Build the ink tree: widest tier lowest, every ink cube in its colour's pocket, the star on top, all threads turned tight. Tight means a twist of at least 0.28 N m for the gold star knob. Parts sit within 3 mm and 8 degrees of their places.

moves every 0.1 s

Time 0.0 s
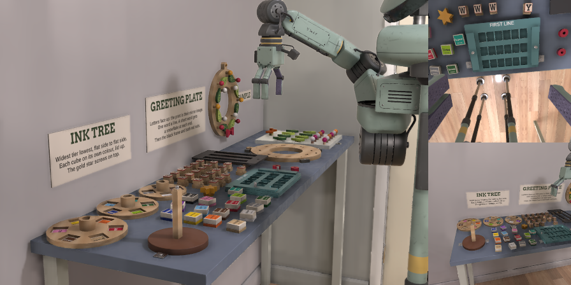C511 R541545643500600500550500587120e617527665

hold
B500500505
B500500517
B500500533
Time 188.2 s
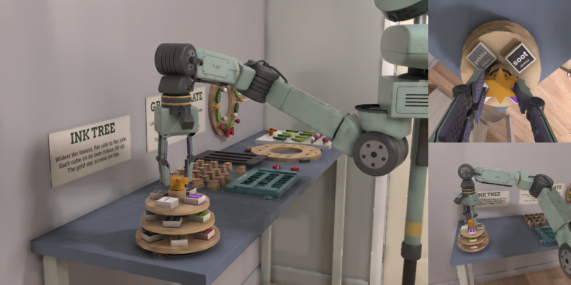C511 R479575528499600500596501527039e528531603

R500500501500554500500e500499499
R500500501500554500500e499500499
R500500501500553500500e499501500
R500500501500553500500
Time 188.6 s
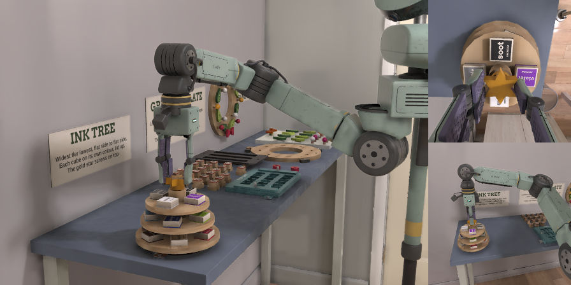C511 R479575529499600501588501453039e528531603

R500500501500553500500e499502500
R500500501500554500500
R500500501500554500500e500500500
R500500501500554500500e500502501
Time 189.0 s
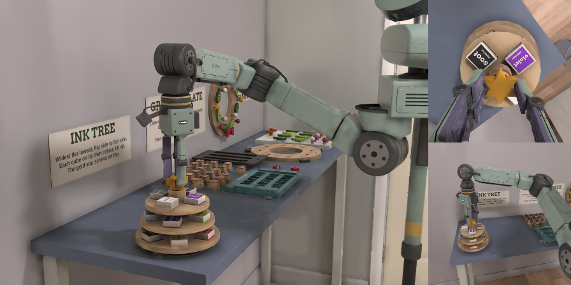C511 R480575529500600501530501405039e528530602

R500500501500553500500
R500500501500554500500e500502501
R500500500500553500500
R500500500500554500500e499504502
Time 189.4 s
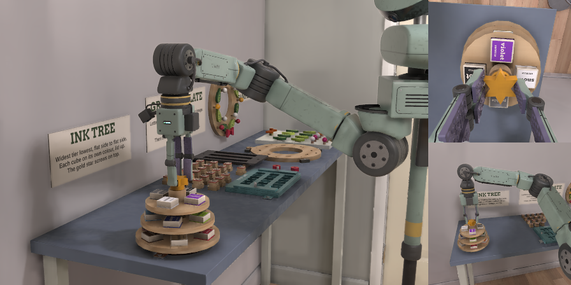C511 R480575528501600501455501411039e528530602

R500500500500553500500e500502502
R500500500500553500500e500502502
R500500500500553500500e500501501
R500500500500548500500
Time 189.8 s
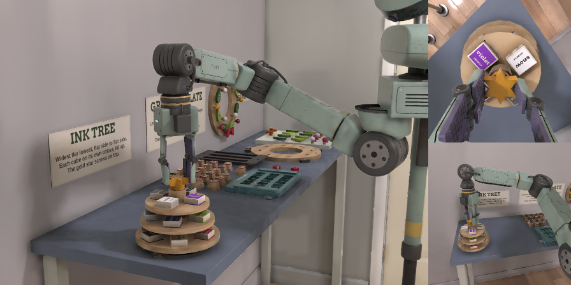C511 R480575528501600500406501466039e528531602

R500500500500538500500
R500500500500527500500
R500500500500520500500
R500500501500514500500
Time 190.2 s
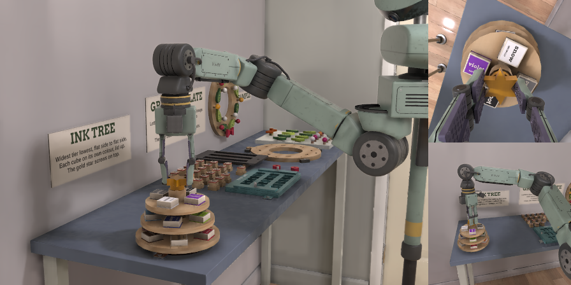C511 R480575528501600500400501503039e529528602

hold
hold
hold
R500500500500500500519
hold
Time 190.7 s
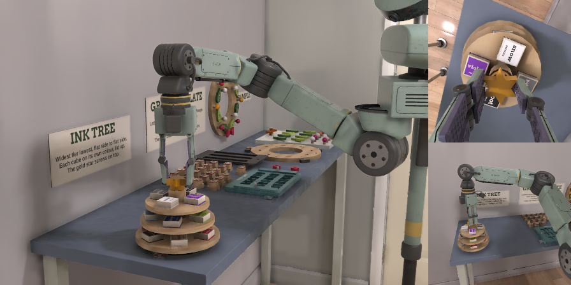C511 R480575528501600500400501507040e530527602

hold
hold
hold
hold
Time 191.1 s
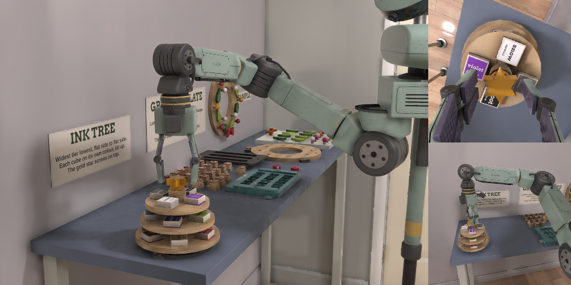C511 R480575528501600500400501507059e530527602

R500500500500493500500e498505501
R500500500500482500500
R500500500500470500500
R500500501500461500500
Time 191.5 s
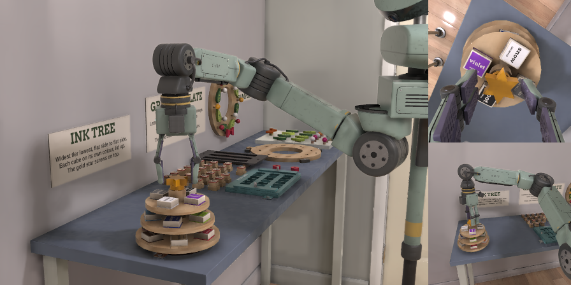C511 R480575528501600500401501483059e529530602

R500500501500455500500
R500500501500453500500
R500500500500452500500
R500500501500452500500
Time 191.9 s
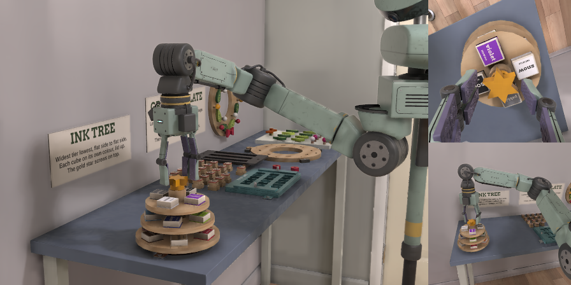C511 R480575529501600500433501426059e526535603

R500501501500453500500e493515500
R500501500500453500500
R500500500500453500500
R500500500500452500500e500500500
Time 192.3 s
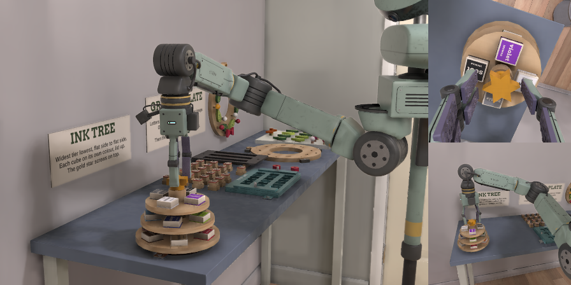C511 R480575529501600501495501400059e524540602

R499500501500457500500
R499499501500467500500
R500500500500479500500
R500500500500491500500
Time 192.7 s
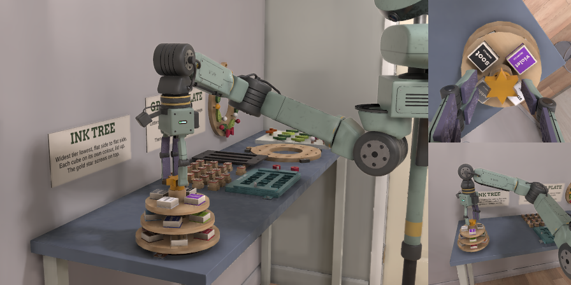C511 R479575529500600501542501409059e523540602

hold
hold
hold
R500500500500500500460
hold
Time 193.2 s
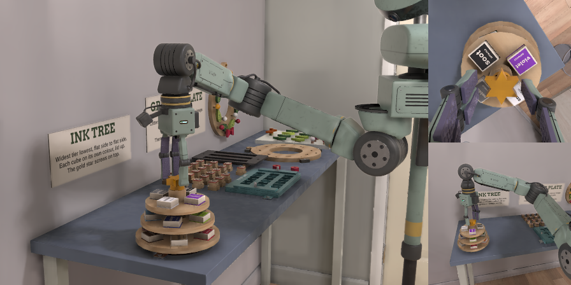C511 R479575529500600501545501410057e523541602

hold
hold
hold
hold
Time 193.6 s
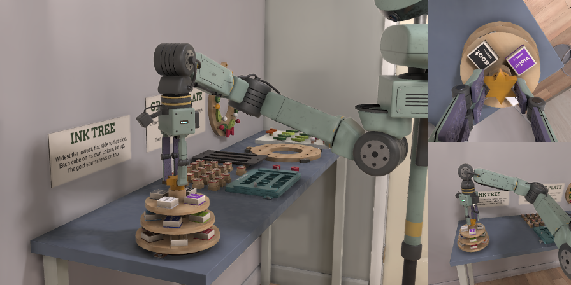C511 R480575529500600501545501411040e523541602

hold
hold
hold
hold
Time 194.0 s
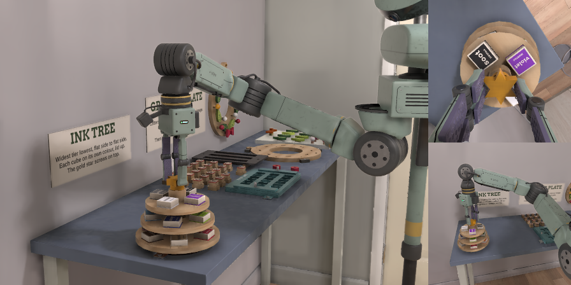C511 R480575529500600501545501411040e523541602

R499500501500505500500
R499500501500513500500
R500500501500523500500
R500500501500531500500
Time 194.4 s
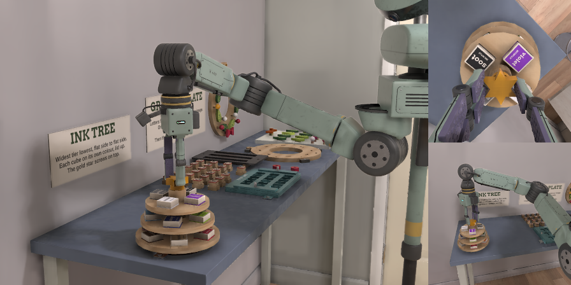C511 R480575529501600501523501403040e524539603

R500500501500531500500
R499500501500525500500
R499500501500517500500
hold
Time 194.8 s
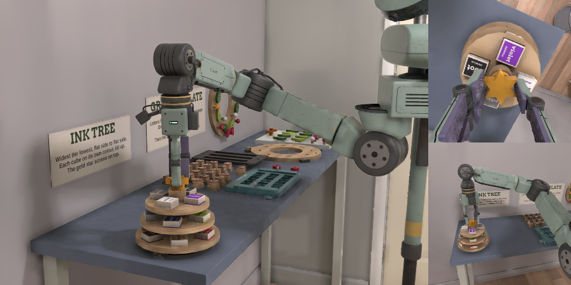C511 R480575529501600501493501400040e525537603

hold
hold
R499500501500513500500
R500500501500525500500
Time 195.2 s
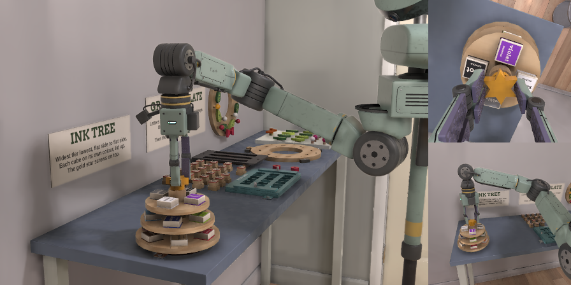C511 R480575529501600500482501402040e525536603

R500500501500529501500
R500500501501526501500
R500500501500517500500
R499500501500508500500
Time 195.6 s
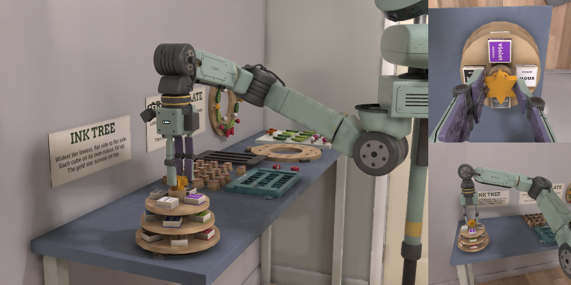C511 R480575528501600500456501410040e527533603

hold
hold
R500500501500503500522
hold
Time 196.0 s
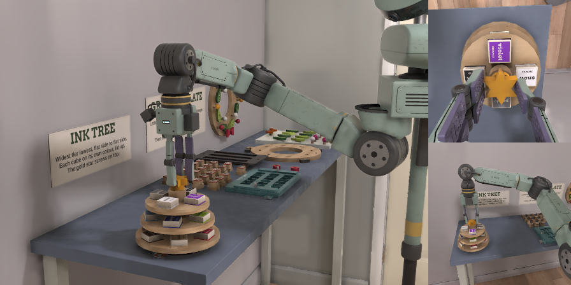C511 R480575529501600500455501411045e527533603

hold
hold
hold
hold
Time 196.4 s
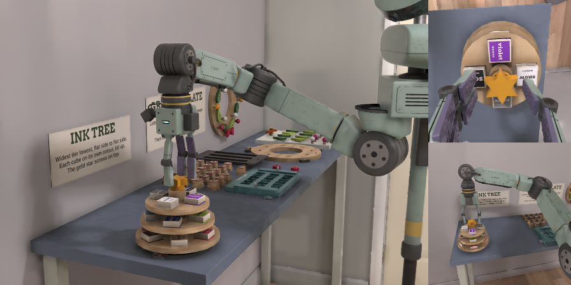C511 R480575529501600500454501411062e527533603

R500495500
R500484500
R503471498
R508461496
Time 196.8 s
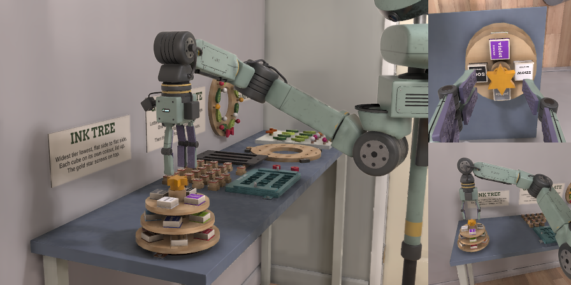C511 R481566528501600500453501412062e528530602

R516460493
R524468489
R524480489
R519488492
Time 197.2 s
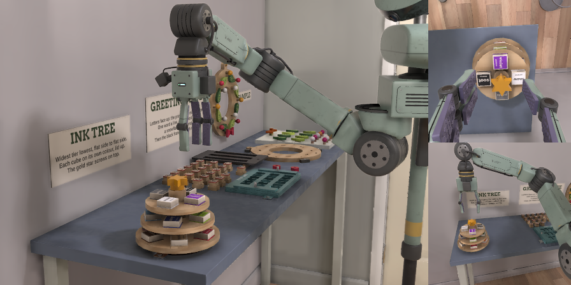C511 R489554524500600500454500411062e531523599

R510494496
R504498498
hold
hold
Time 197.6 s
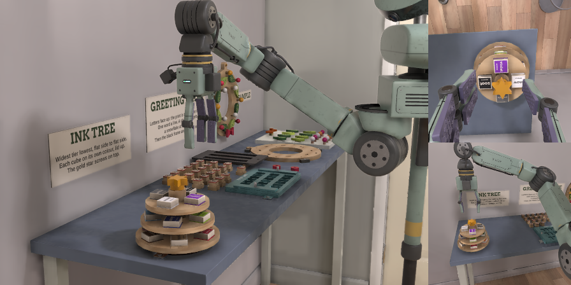C511 R491553524501600500454501411062e531522599

hold
R500500500
hold
hold
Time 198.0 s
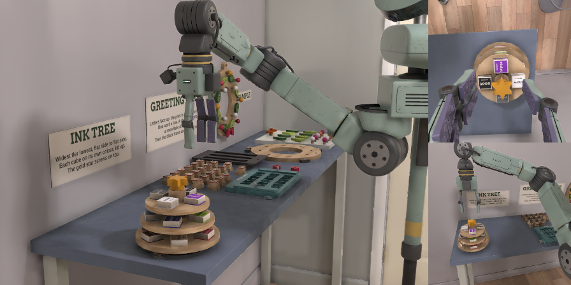C511 R491553524501600500454501411062e531522599

hold
hold
hold
hold
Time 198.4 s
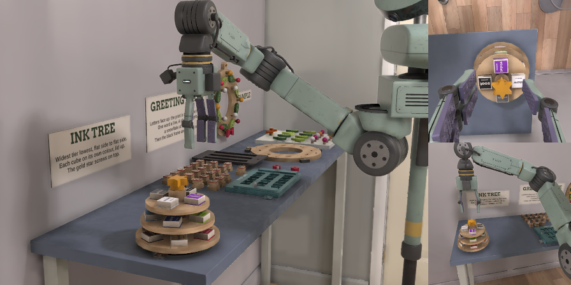C511 R491553524501600500454501411062e531522599

done
